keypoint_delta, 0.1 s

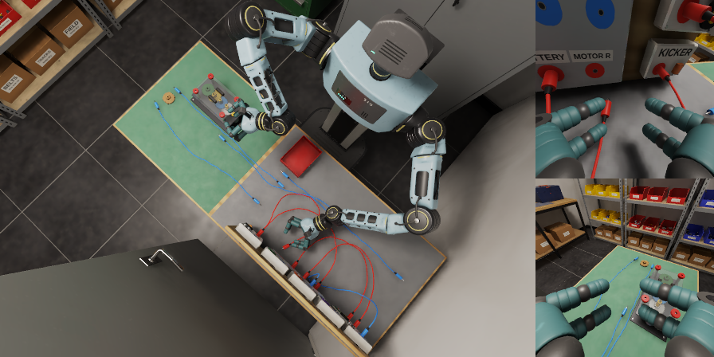R -142 1072 369, -86 47 21, 23 0 97, 32, tips 19 -24 109, 19 24 110, -19 24 109, -19 -24 109. L 85 1316 -50, -80 46 -39, -49 -12 86, 44, tips 18 31 115, 19 -30 115, -19 -30 115, -19 30 115. Base. Camera 2213, 0 99 15, 100 0 0

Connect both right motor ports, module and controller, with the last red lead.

R500500500t500500500i500500500m500500500r500500501 L496496495518506457524493477t500498499i500504498m500503499r500497499 B500500500
